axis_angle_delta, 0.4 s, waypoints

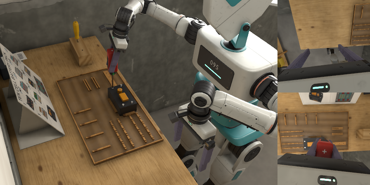R 429 -349 198, 23 -6 -97, -26 -97 0, 42. L 441 250 261, 0 0 -100, 0 -100 0, 128. Base. Camera 975 753 1154, -40 -62 -67, -86 50 5

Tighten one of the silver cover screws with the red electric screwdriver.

right position: 0.0 0.1 1.3; rotation: 0.71 -0.16 -0.69 0.9; gripper: 3.2
left position: 0.0 0.0 0.0
base: 0.0 0.0 0.0
